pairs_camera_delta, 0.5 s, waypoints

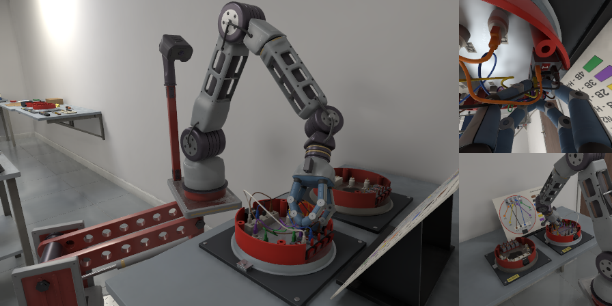R 171 154 676, -26 90 -35, 81 0 -59, 11, tips 18 -13 147, 18 15 146, -18 5 146, -18 -4 146. Base. Camera 414, -2 -96 -27

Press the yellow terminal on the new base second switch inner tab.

position x=+0 y=+0 z=+0 rotation rx=+0.1 ry=+0.1 rz=+0.0 grip=+12 thumb thumb_x=+0 thumb_y=+0 thumb_z=+0 index index_x=+0 index_y=+11 index_z=+4 middle middle_x=+0 middle_y=-51 middle_z=-54 ring ring_x=+0 ring_y=+52 ring_z=-55 | base forward=+0 left=+0 turn_left=+0.0
